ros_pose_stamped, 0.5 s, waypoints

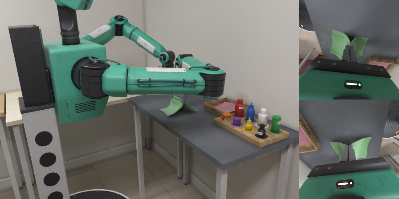R 570 -61 77, 1 8 -100, -100 3 -1, 2. L 570 50 78, -1 -25 -97, 100 -2 0, 3. Base. Camera -162 -1141 546, 42 85 -33, 89 -46 -5
right_pose: {position: {x: 0.5698, y: -0.0610, z: 0.0767}, orientation: {x: -0.698, y: 0.715, z: 0.026, w: 0.031}}
right_gripper: {position: 0.0018}
left_pose: {position: {x: 0.5695, y: 0.0502, z: 0.0776}, orientation: {x: 0.707, y: 0.696, z: -0.091, w: 0.087}}
left_gripper: {position: 0.0034}
base: {forward: 0.0000, left: 0.0000, turn_left: 0.000}

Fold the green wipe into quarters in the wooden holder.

right_pose: {position: {x: 0.5802, y: -0.1072, z: 0.1565}, orientation: {x: -0.701, y: 0.711, z: 0.005, w: 0.053}}
right_gripper: {position: 0.0000}
left_pose: {position: {x: 0.5797, y: 0.0045, z: 0.1574}, orientation: {x: 0.709, y: 0.693, z: -0.075, w: 0.106}}
left_gripper: {position: 0.0055}
